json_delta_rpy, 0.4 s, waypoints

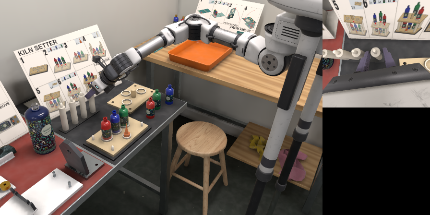R 795 422 898, 63 23 -74, 35 -94 0, 38. Camera -136 999 1564, 56 -60 -57, -72 -69 3

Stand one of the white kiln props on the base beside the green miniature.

{"arm": {"position": {"x": 4.1, "y": 1.8, "z": -10.5}, "rotation": {"roll": -0.4, "pitch": 0.0, "yaw": 0.6}, "grip": 0.00}}
